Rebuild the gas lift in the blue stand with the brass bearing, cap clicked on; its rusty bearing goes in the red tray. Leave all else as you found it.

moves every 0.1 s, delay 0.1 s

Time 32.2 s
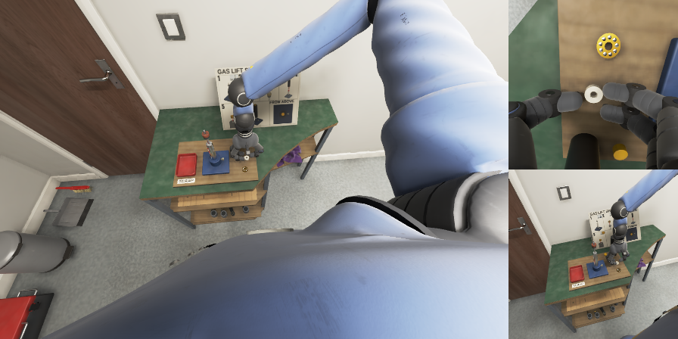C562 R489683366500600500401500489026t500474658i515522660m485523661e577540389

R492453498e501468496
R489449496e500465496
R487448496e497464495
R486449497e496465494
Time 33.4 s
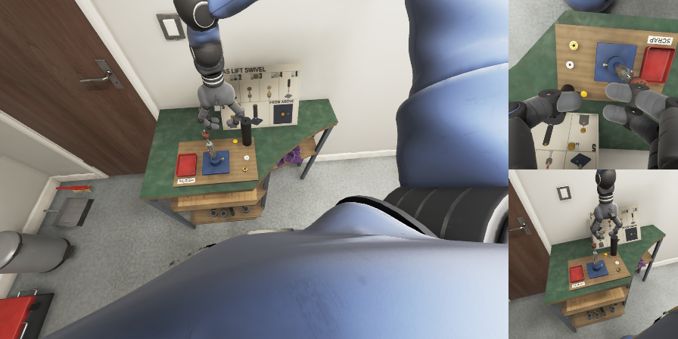C562 R463623362500600500401500489027t500475658i515524660m485524661e564498381

R460494492e464498501
R469503493e471504502
R482507495
R492507497
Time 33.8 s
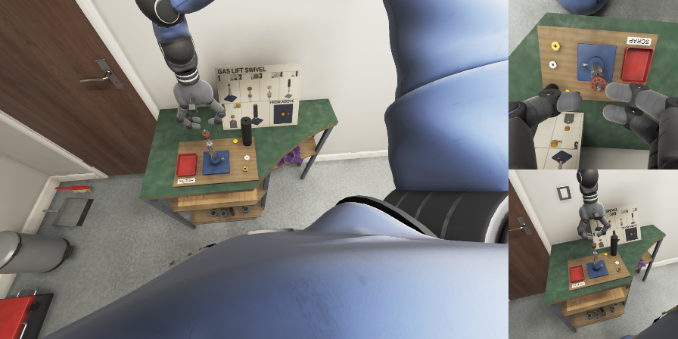C562 R453623360501600500401501489027t500475658i515524660m485524661e551498381

hold
hold
R499499499
hold
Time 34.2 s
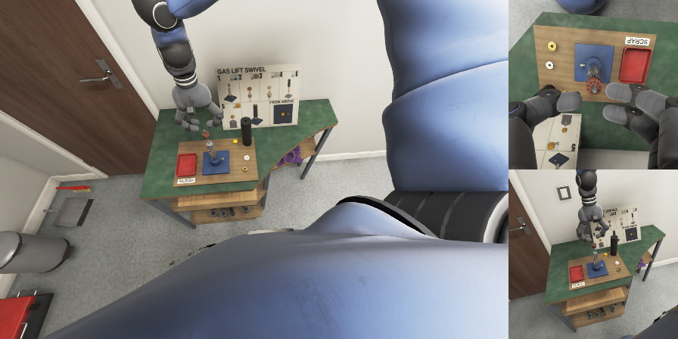C562 R452625360500600500401500489027t500475658i515524660m485524661e550499382

R499500499
R499504499
R499509498
R499516498
